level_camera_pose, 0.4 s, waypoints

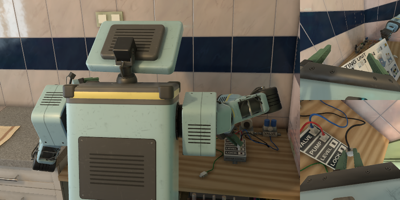R 359 857 1451, 66 75 -5, 44 -44 -78, 19. L -276 609 1614, 91 7 41, 35 40 -85, 110. Base. Camera 956, -2 39 92, 100 6 0
R590714613566575495544456422019 L431652653591507541535540415110 B500500500

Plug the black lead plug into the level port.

R591716620576564493516470406000 L431652654
